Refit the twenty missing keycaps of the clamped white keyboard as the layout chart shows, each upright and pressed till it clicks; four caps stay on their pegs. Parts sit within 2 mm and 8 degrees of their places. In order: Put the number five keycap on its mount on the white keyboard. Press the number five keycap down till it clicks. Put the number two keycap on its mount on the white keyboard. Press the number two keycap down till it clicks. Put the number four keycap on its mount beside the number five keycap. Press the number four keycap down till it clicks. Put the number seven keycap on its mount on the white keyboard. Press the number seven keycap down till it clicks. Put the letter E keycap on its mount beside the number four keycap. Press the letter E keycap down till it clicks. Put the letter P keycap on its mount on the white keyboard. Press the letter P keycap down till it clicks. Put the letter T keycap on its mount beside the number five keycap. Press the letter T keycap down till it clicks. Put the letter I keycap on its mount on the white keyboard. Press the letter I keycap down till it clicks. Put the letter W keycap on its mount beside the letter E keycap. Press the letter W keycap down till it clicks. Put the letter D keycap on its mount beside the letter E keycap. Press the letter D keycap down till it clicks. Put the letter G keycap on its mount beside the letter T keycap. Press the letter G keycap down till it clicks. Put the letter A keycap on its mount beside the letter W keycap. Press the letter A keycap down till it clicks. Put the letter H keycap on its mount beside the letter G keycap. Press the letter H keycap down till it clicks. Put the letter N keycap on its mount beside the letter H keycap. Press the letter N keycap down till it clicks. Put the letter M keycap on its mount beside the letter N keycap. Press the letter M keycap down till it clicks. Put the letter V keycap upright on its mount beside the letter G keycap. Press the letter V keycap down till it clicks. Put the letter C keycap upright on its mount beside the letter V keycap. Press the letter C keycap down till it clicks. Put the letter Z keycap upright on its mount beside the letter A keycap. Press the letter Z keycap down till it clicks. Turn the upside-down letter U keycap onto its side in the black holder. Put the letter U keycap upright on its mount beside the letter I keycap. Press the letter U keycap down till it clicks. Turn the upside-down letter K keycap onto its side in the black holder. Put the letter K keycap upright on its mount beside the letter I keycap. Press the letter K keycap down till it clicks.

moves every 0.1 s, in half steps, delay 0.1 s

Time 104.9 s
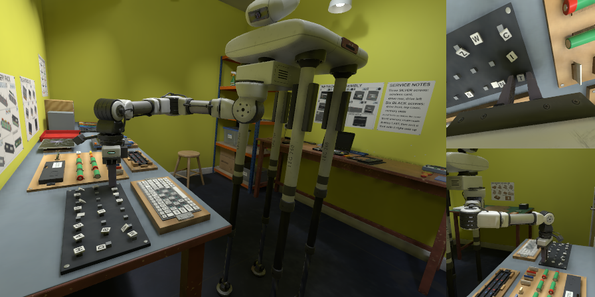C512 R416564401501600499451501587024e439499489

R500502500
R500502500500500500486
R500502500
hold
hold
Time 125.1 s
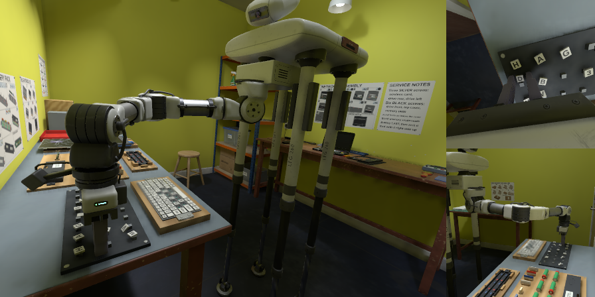C512 R448566334500600500441500581024e438501424

hold
R500492500500500500495
R500476500
R506466511
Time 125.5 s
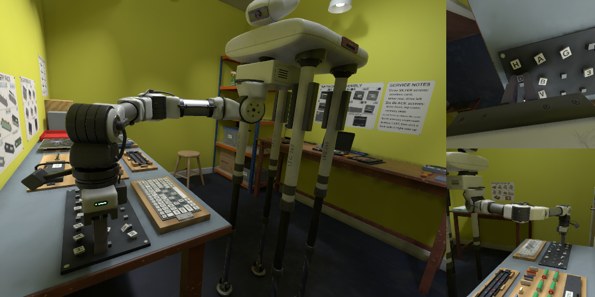C512 R448566334500600500441500581014e438501424

R515466529
R527474554
R536480574
R544486588
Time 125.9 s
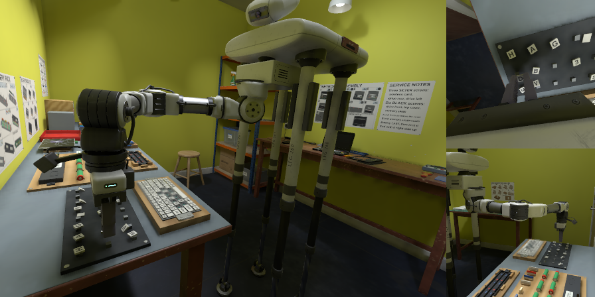C512 R450559339500600499441500581014e436497429

R545492592e484500577
R546498594e490506574
R548502593
R548504593
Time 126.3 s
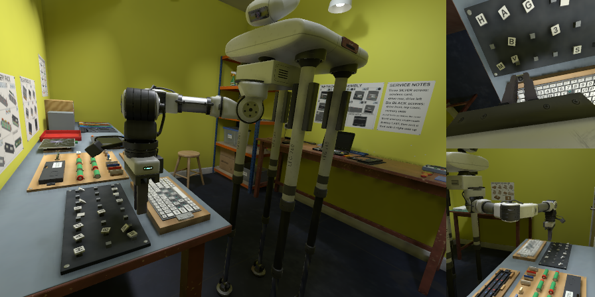C512 R459558357500600499441500581014e433496444

R548508593
R541514581
R532518563501498497500
R521520539
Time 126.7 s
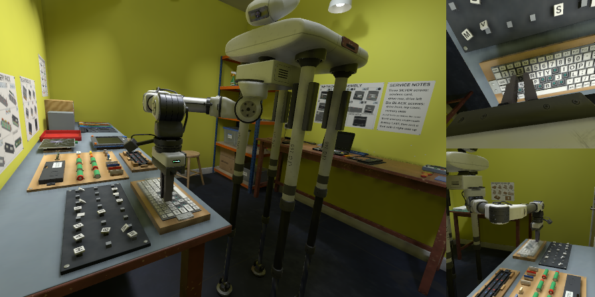C512 R468559375500600499441501581014e432497459

R511520517
R503516503
hold
hold
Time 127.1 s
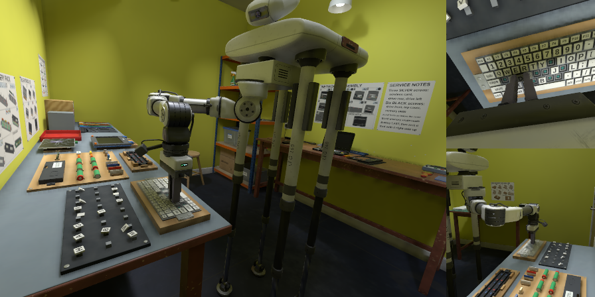C512 R471562380501600500440501580014e433498463

R500502500500500500510
hold
hold
hold
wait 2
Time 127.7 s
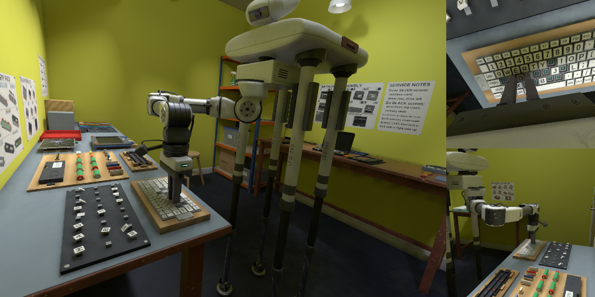C512 R471562380501600500440501580024e433498463

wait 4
R497498503501500502500
R493492509503500503500
R487492516503500503500
R486498520505500502500
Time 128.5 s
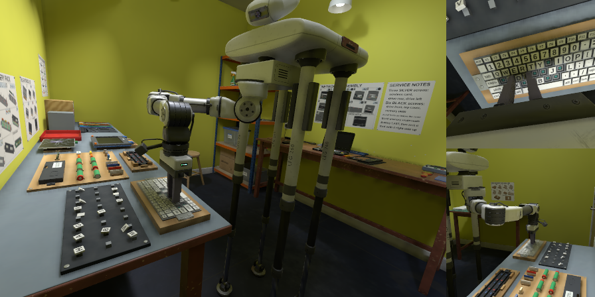C512 R470562381500600501440499580024e433497463

R489514515
R494526507503500501500
R498524501
hold
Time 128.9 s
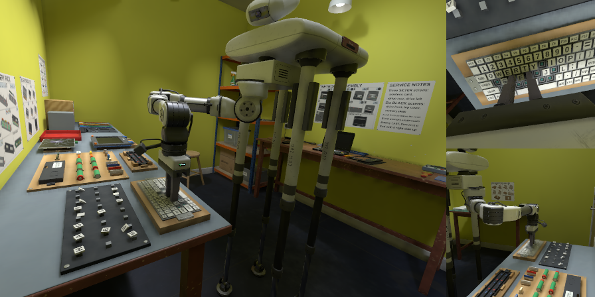C512 R468562383499600502440497580024e433497465

hold
R498504501
R496490500
R482480486503496501500
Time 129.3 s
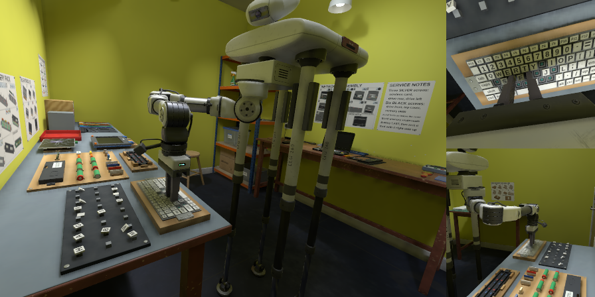C512 R468562384499600503440497580024e433497465

R464476467500490500500e497496482
R443480447500484500500
R430486432497482499500
R423492426497480499500
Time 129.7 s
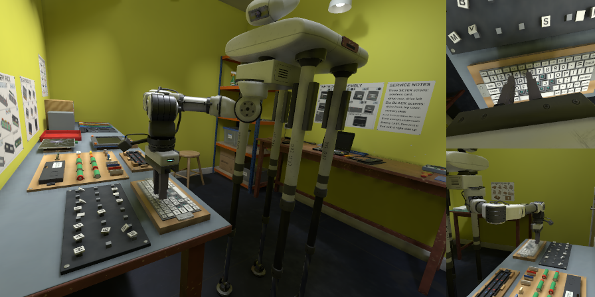C512 R460558376499600503434497575024e433496462

R420496425497480499500
R420500423497480499500
R420502423497482499500
R420508425497482499500
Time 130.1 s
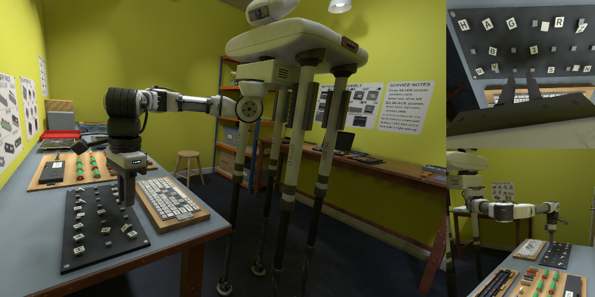C512 R444558360500600501425499566024e433495451

R424514428498482501500
R437520440496482501500
R456524457496486501500
R477524479
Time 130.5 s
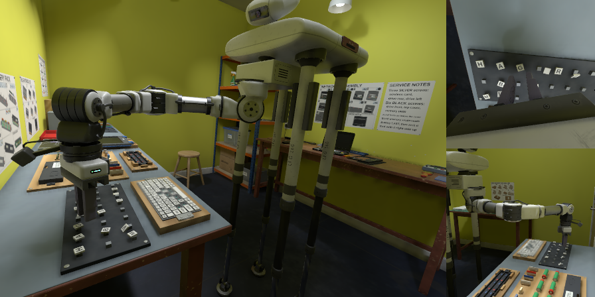C512 R430561347501600500417501556024e434497439

R492522490
R499514498
R500506500500500500500
hold
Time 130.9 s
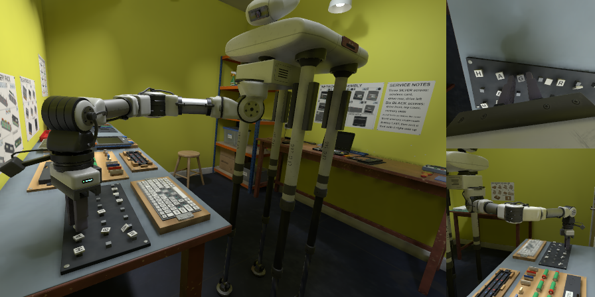C512 R429564345500600499416501555024e435499436

hold
hold
R500502500
R500502500500500500487
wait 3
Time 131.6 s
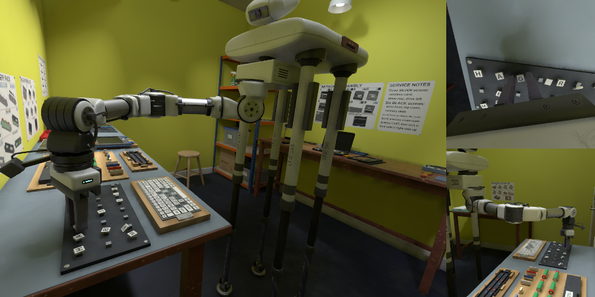C512 R429564345501600499416501554024e435499436

hold
R500502500500500500495
R500500500
R500492500
R501482504
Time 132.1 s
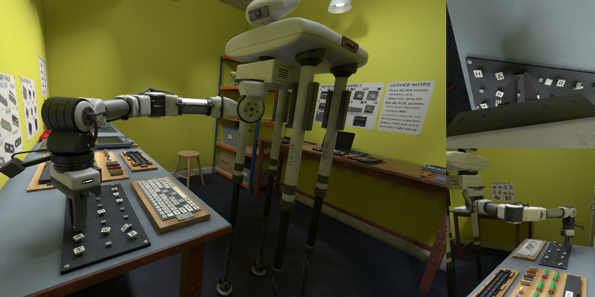C512 R429564345501600499416501555014e435499436

R515474518500504500500e496494523
R532474535500510500500
R553478557500516500500
R566482573500518500500
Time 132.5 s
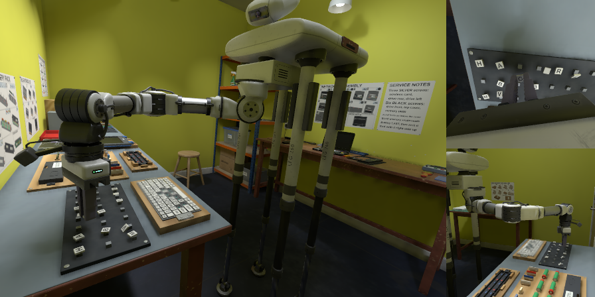C512 R433560350500600499419501558014e434498440

R573488581500520500500
R574496583501520497500
R574500583501520497500
R574502583501520497500
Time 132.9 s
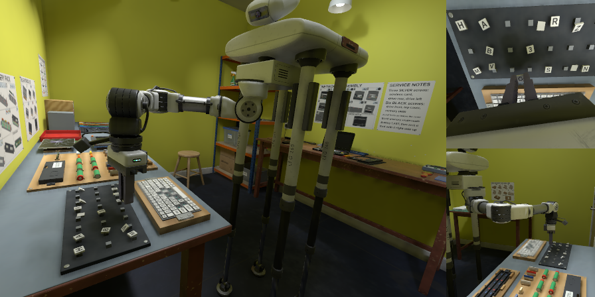C512 R447558366500600499427501569014e432496455

R575506581502518499500e504506562
R573512579502518499500
R561516565502516499500
R543518546501514497500
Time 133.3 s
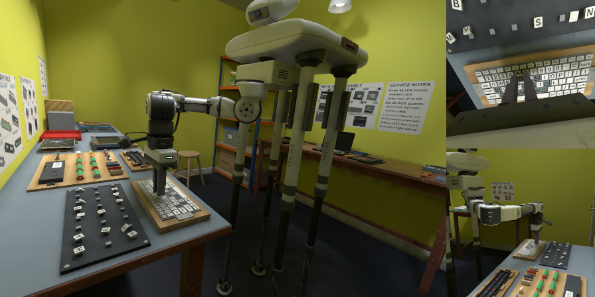C512 R462559383500600499437501577014e433496468

R522520524
R507520508
hold
R502506499
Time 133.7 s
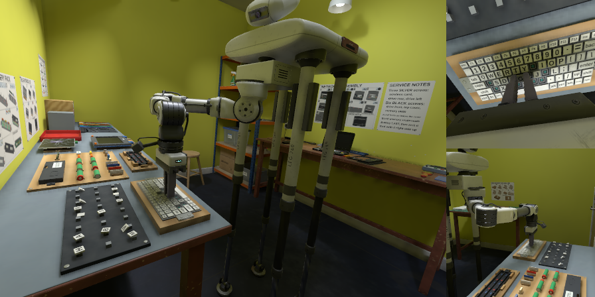C512 R466562387501600499440501580014e434498472

hold
hold
R500504500500500500510
hold
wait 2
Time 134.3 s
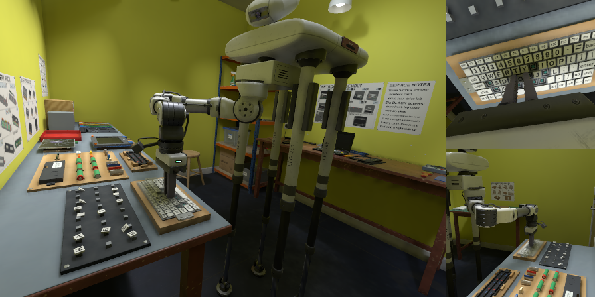C512 R465562387501600499440501580019e434498473

hold
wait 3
R499498503503500501500
R497492508503500503500
R489492515506500504500
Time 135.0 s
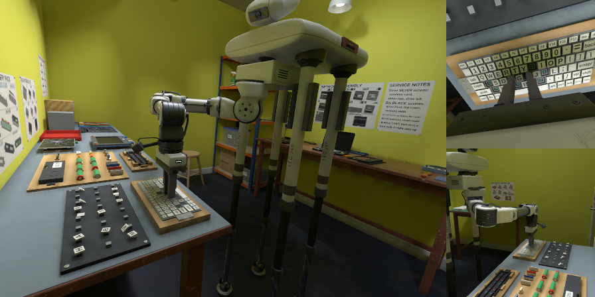C512 R465562388500600500440500580024e434498473

R486498520506500504500
R489514515
R496526506
R498524501
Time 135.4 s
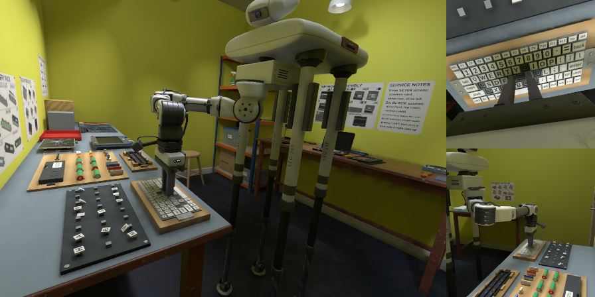C512 R463562390498600503440497580024e434496474

hold
hold
R498506501
R497490497
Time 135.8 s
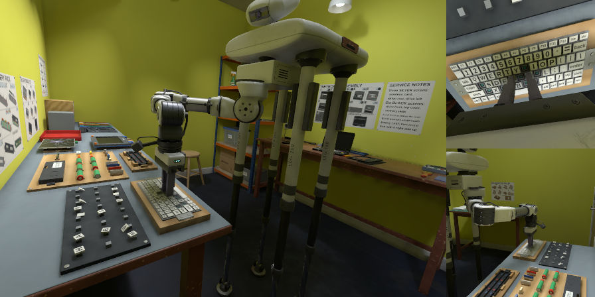C512 R463562390498600502440497580024e434496474

R487480477502496499500
R474476454500490500500e490496457
R459482426500484500500
R449486404499482498500
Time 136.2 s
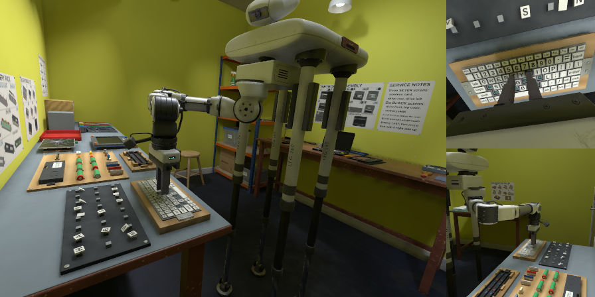C512 R460559384499600503437497578024e434495471

R443492395497480499500
R443496393497480499500
R443500393497480499500
R443502393497482499500
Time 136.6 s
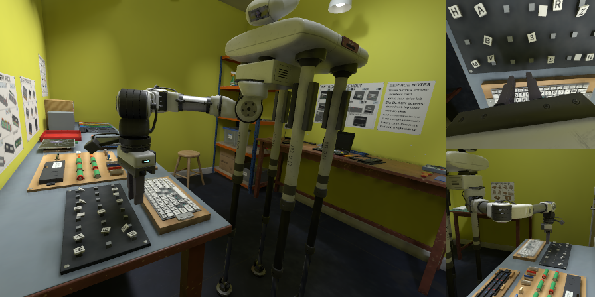C512 R449558364500600502427499568024e432495454

R443508393496482500500
R444514397496482500500
R456522416498482501500
R469526441498486501500
